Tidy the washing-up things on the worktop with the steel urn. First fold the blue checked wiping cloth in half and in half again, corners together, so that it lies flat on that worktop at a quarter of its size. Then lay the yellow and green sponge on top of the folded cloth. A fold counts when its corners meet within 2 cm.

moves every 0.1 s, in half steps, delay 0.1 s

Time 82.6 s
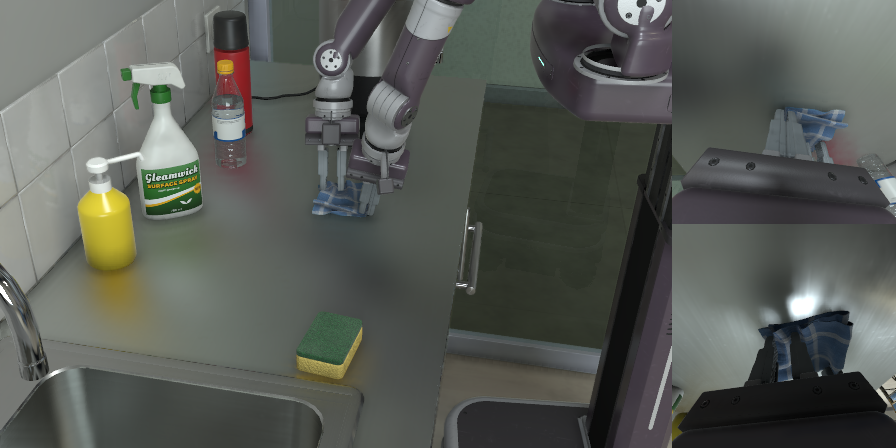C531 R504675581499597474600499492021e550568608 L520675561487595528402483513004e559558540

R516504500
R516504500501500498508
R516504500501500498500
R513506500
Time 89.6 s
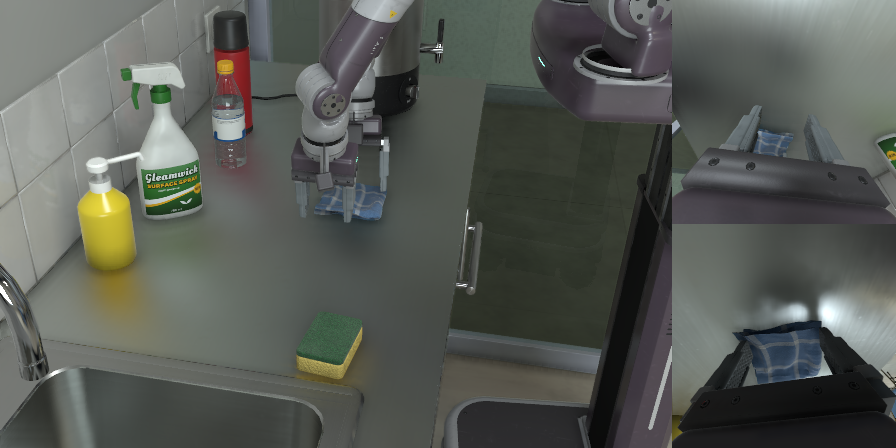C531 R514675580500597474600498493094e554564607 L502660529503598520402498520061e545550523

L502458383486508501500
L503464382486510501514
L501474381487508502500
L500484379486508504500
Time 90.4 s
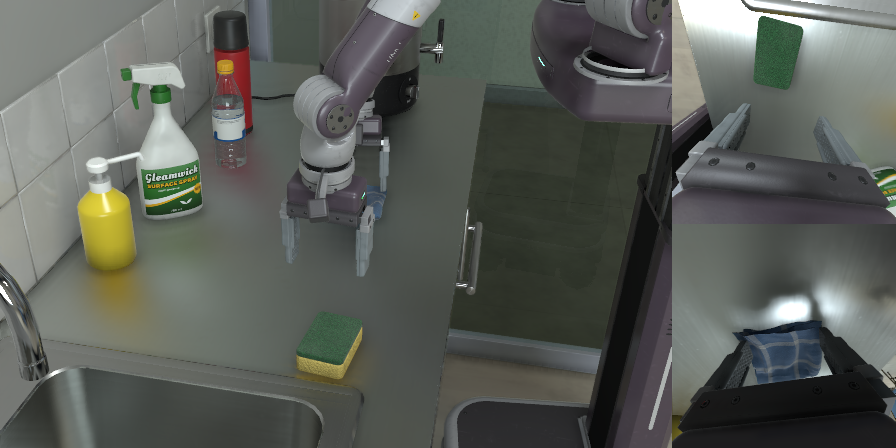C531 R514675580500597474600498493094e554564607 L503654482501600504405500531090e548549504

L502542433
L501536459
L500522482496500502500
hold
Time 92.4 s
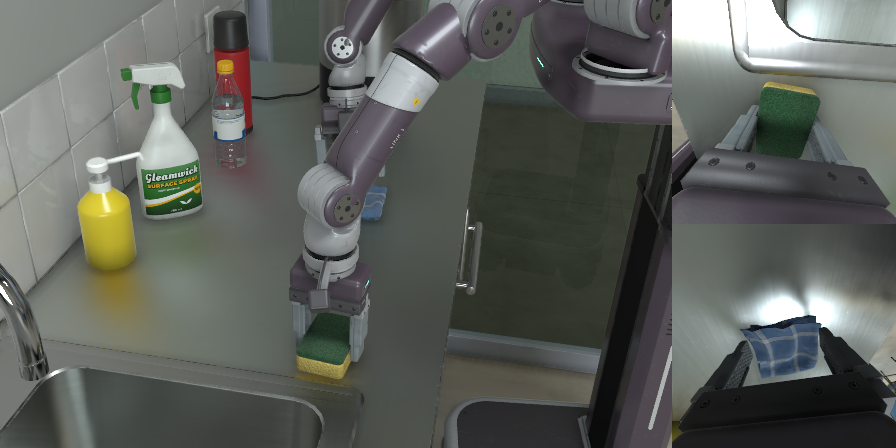C531 R513669583507597478599491492094e552559608 L504676466500600500406500534066e546570493

R491488542511500509500
R495496527
R499498510503498503500
hold
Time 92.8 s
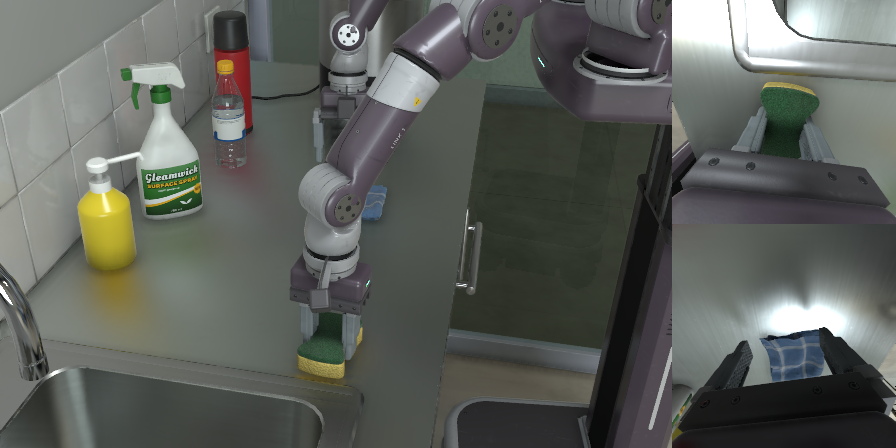C531 R511666591500599485600498492094e553555611 L504676466500600500406500534045e546570493

hold
R504486517502502501500 L504472511
R507472532503504500500 L505442522
R512462547503504500500 L507420548500498500500
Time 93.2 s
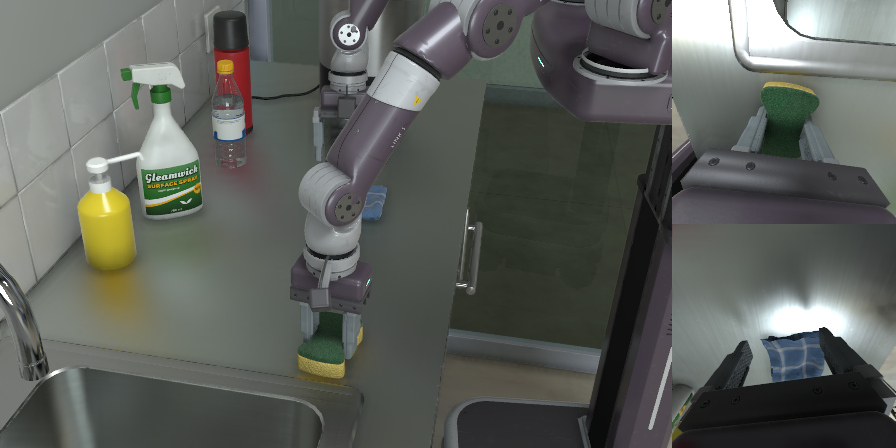C531 R511665592500599486600499492094e554554611 L504674467500600500406500534045e547568494

R517460557503504500500 L509414570500496500500
R518462562504506501500 L511420593501494498500
R518468560 L510432608501494498500
R515476550503502500500 L511448617501494498500e515444573
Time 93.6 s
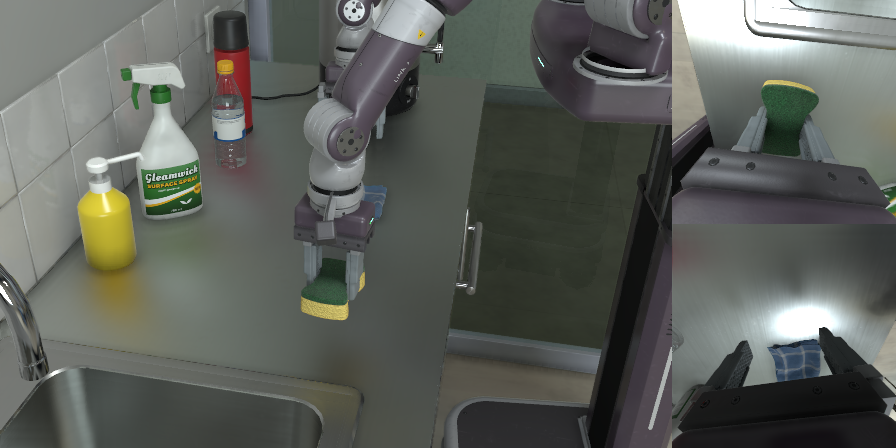C531 R513657603499599488599500488094e557546617 L505658480499600500405500531045e549550502

R513484537503502500500 L512460622501494498500e517460572
R510492522e504496508 L513472627501492498500e513466571
R506496508 L514480629501492498500
L514488629503492500500
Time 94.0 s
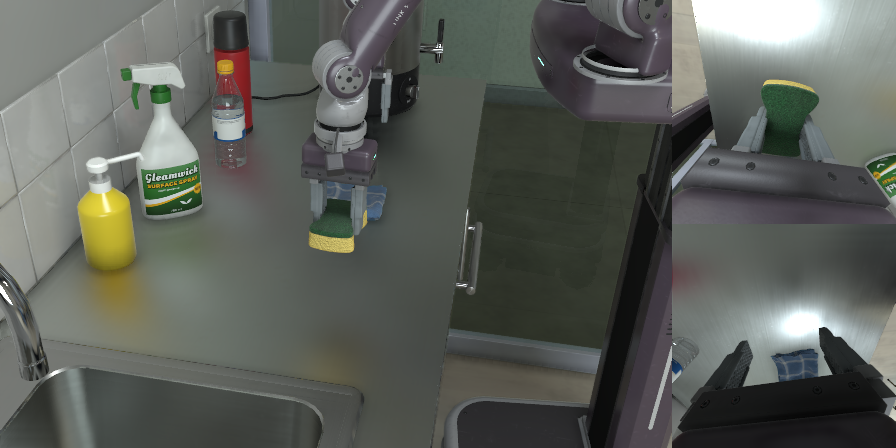C531 R516654611499599490599500487094e559542621 L507649505500600499404500526045e552540518

L515496631503492500500
L514506629501492498500
L514514629501494498500
L512524628503494500500
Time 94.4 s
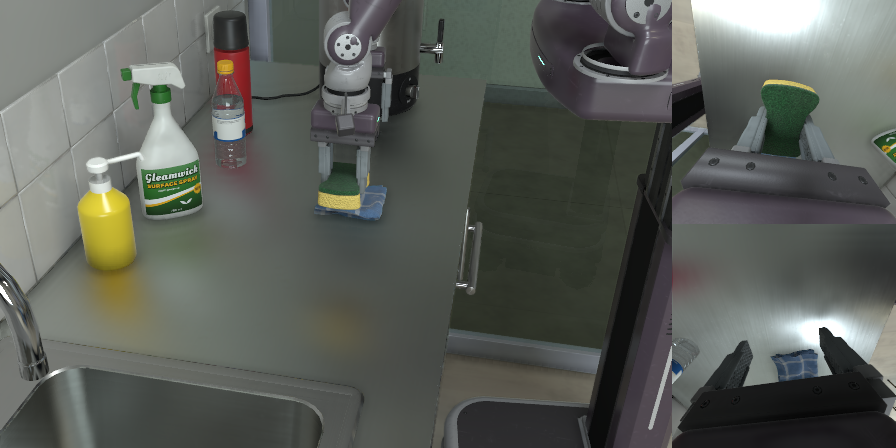C531 R516653612499600490599500487094e559542621 L509648532500600499402500521045e553537532

L512534625503494500500
L511550617503496500500
L512562607503496500500
L510570584
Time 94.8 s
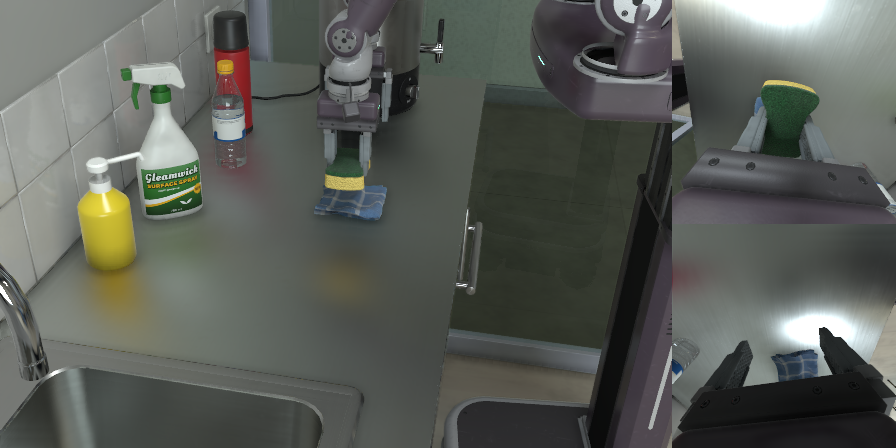C531 R516653612499600490599500487094e559542621 L511658561501600499401501517045e551546551

L508570562
L506560536
L504546517
L503524505
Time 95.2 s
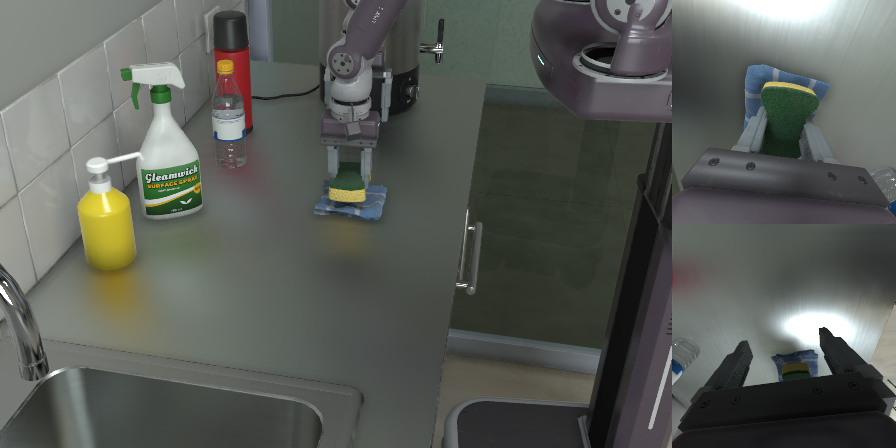C531 R516654612499600490599500487094e559542621 L512670572501600499401501516045e548555557

hold
hold
hold
hold
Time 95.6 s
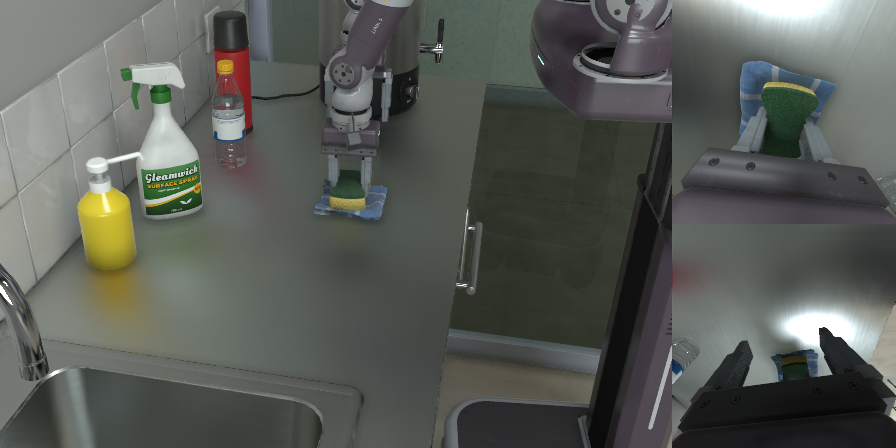C531 R516654612499600490599500487094e559542621 L512673572501600500401501516045e548558557

hold
R501498498 L503500497
hold
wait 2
L503496500500500500523
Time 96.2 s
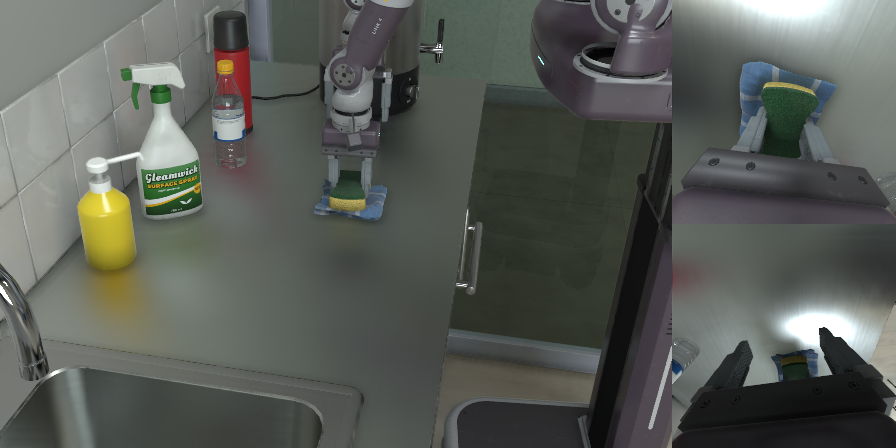C531 R516654612499600490599500487094e559542621 L512674572501600500401500516045e548558557

hold
hold
L501498498
L500494500499500502512
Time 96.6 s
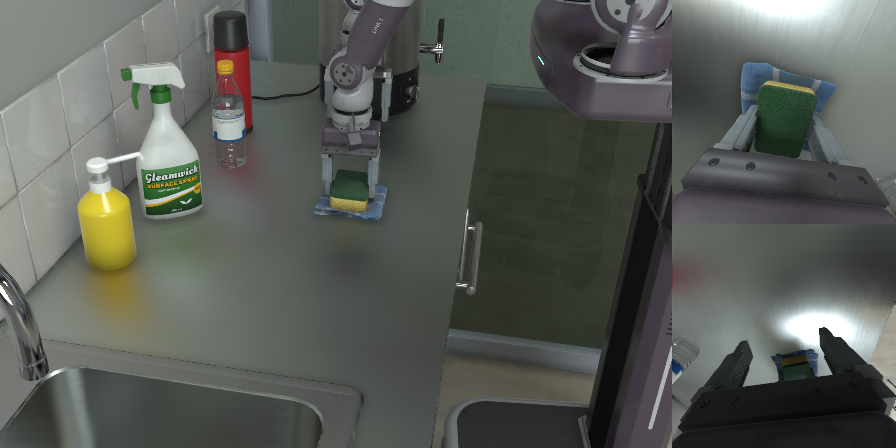C531 R516654612499600490599500487094e559542621 L512673572501600500401501516068e548558557

L500488500
L503474500500500500506
L503456500
L503438497
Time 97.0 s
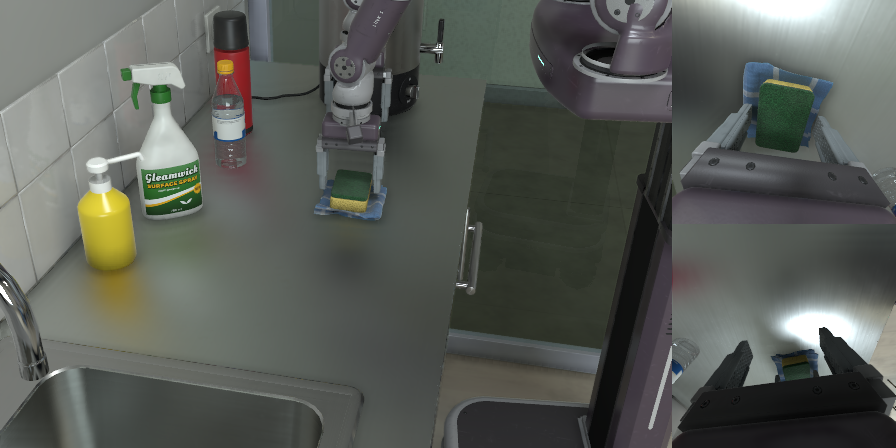C531 R516654612499600490599500487094e559542621 L512669572500600500401500516086e549556557

L502426491
L501424483
L499430473
R501498498 L499444470e516464475
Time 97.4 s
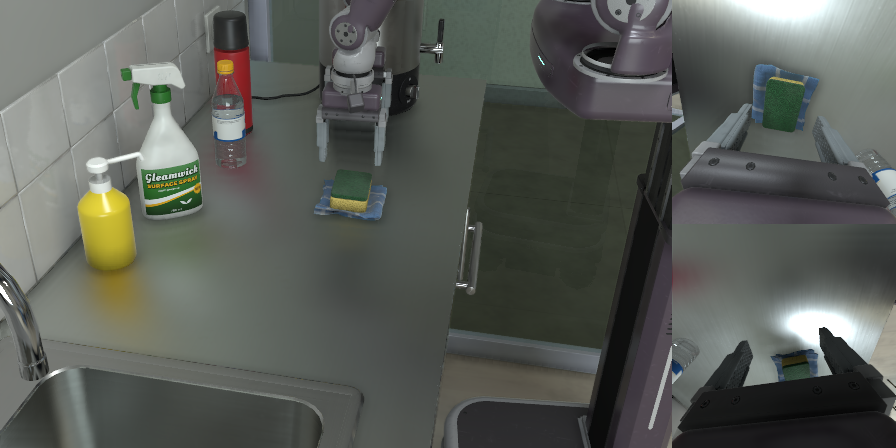C531 R516654612499599490599500487094e559542621 L512653569500600500401500516086e553541553

L498462472
L501478480
L501488490
hold
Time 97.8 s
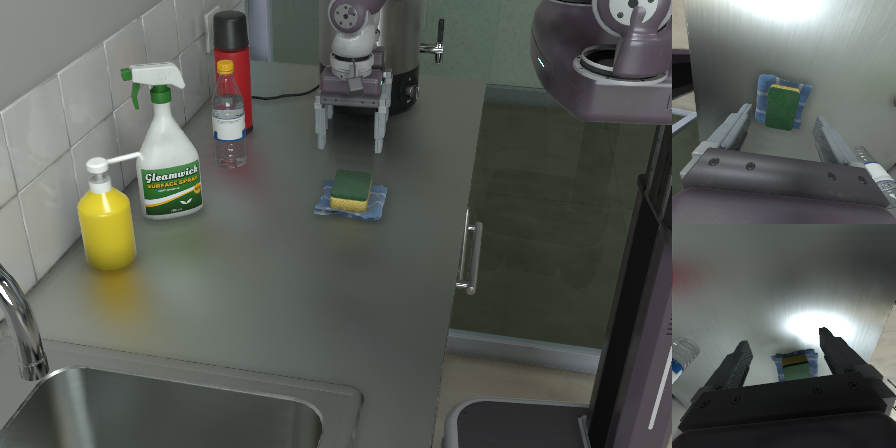C531 R516653611499600490599500487094e560542621 L512647565500600500401500516086e555538550

hold
hold
hold
hold
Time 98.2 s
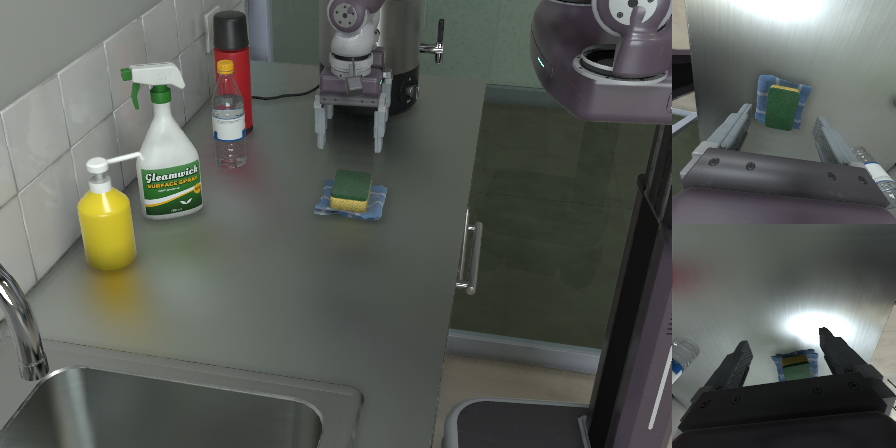C531 R516653611499600490599500487094e560542621 L512647565500600500401500516086e555538550

hold
hold
hold
hold
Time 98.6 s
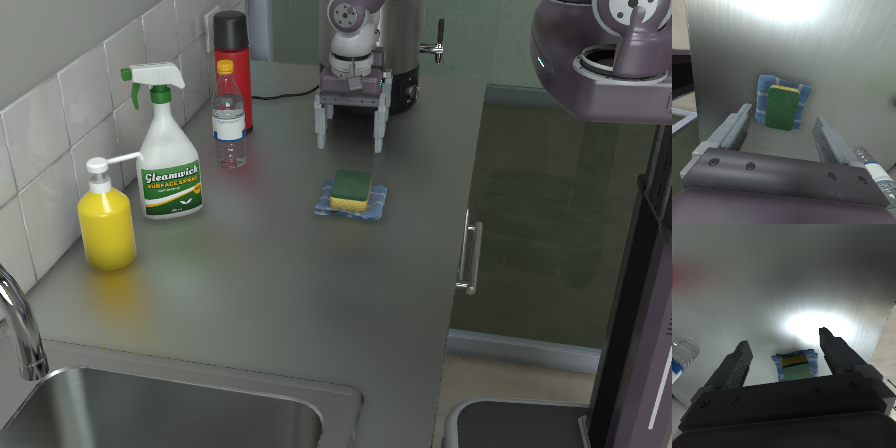C531 R516653611499600490599500487094e560542621 L512647565500600500401500516086e555538550

done
